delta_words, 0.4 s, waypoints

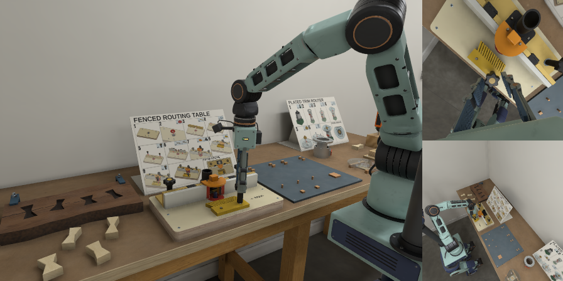R 100 365 807, -1 100 0, 1 0 100, 48. Base. Camera 474, 1 28 96, 100 -2 0

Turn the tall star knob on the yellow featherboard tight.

R ccw 50 B500500500
